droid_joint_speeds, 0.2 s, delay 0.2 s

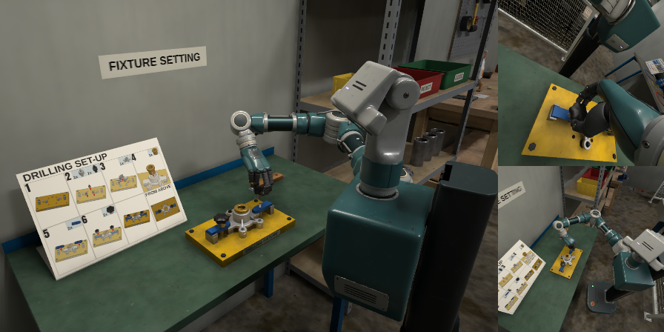R joints 103 54 -99 88 131 -108 -113, 451 -234 128, -1 0 -100, -89 46 1, 36, tips 15 21 124, 23 71 125, 6 72 125, -10 43 56, -22 42 51. Torso joints 621. Base. Camera -58 656 678, 48 -77 -42, -85 -53 0

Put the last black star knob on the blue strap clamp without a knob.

[-0.01, 0.00, 0.00, 0.00, 0.00, 0.01, 0.00, 0.78, 0.000, 0.000, 0.000, 0.000, 0.000, 0.000, 0.000, 0.000, 0.000, 0.000, 0.000, 0.000, 0.000, 0.000, 0.000, 0.000, 0.000, 0.000, 0.00]
